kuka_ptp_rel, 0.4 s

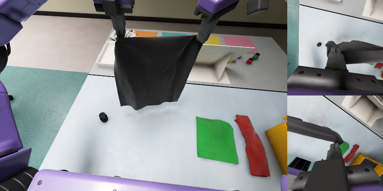R joints 123 32 93 83 -20 -138 66, 513 -137 473, 18 -3 -98, 63 -76 13, 2. L joints 122 29 93 81 -21 -136 -75, 514 119 473, 17 0 -99, -1 -100 0, 3. Torso joints 718. Base. Head 6 54. Camera 123 7 684, 58 6 -81, 10 -100 0

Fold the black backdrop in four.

R: PTP_REL {A1 -7.40, A2 -3.18, A3 7.02, A4 -6.64, A5 -11.81, A6 -0.11, A7 -17.00}
L: PTP_REL {A1 -4.62, A2 -4.28, A3 2.84, A4 -7.79, A5 -11.11, A6 3.74, A7 -7.51}
L: GRIP(1.3)
